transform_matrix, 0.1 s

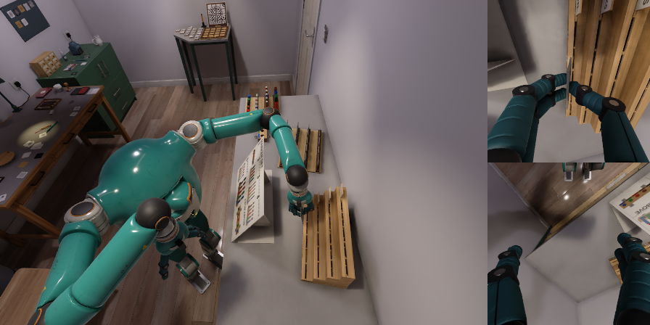R 352 -119 366, 0 0 -100, 0 100 0, 126, tips 0 -75 146, 12 74 147, -12 74 147. L 525 299 172, 15 7 -99, 89 43 16, 0, tips 0 6 144, 12 -7 146, -12 -7 146. Base. Camera 686 -172 1041, -45 48 -76, 79 61 -8
right matrix: -1.000 0.002 0.003 0.352 0.002 1.000 0.000 -0.119 -0.003 0.000 -1.000 0.366; gripper: 0.126; thumb: 0.000 -0.075 0.146; index: 0.012 0.074 0.147; middle: -0.012 0.074 0.147
left matrix: -0.435 0.888 0.148 0.525 0.900 0.430 0.069 0.299 -0.002 0.163 -0.987 0.172; gripper: 0.000; thumb: 0.000 0.006 0.144; index: 0.012 -0.007 0.146; middle: -0.012 -0.007 0.146
base: 0.000 0.000 0.000

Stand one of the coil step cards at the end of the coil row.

right matrix: -1.000 0.002 0.003 0.352 0.002 1.000 0.001 -0.119 -0.003 0.001 -1.000 0.367
left matrix: -0.433 0.887 0.158 0.558 0.901 0.428 0.067 0.256 -0.008 0.172 -0.985 0.169; thumb: 0.000 -0.019 0.127; index: 0.012 0.015 0.134; middle: -0.012 0.014 0.134
